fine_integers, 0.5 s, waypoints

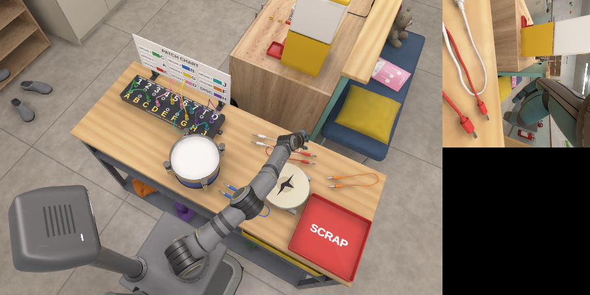R 720 -196 89, 16 -58 -80, 96 26 0, 12, tips 13 22 104, 13 57 105, 6 36 62. Base. Camera 9 -167 1259, 39 22 -89, 49 -87 0
71996,-19646,8903,15670,20547,-5230,1239,1291,2180,10435,1261,5727,10533,552,3630,6188,0,0,0

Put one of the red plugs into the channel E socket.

71997,-19476,8930,15661,20539,-5251,1224,1282,2188,10436,1241,5641,10530,543,3649,6146,-1,-3191,8
